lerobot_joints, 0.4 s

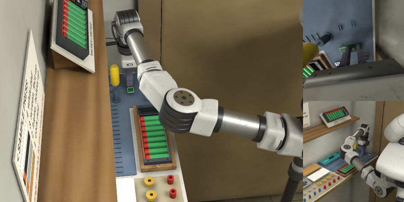R joints 17 101 88 73 80 95 -79, 594 -497 26, 0 0 -100, -21 -98 0, 20. Torso joints 478. Camera 899 635 1021, -23 -69 -68, -95 32 0
{"j1.pos": 17.1, "j2.pos": 101.4, "j3.pos": 87.7, "j4.pos": 73.4, "j5.pos": 79.8, "j6.pos": 95.2, "j7.pos": -79.1, "grip.pos": 18, "t1.pos": 477.9}

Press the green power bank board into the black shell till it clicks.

{"j1.pos": 17.1, "j2.pos": 101.5, "j3.pos": 87.6, "j4.pos": 73.3, "j5.pos": 79.7, "j6.pos": 95.3, "j7.pos": -79.1, "grip.pos": 0, "t1.pos": 478.0}
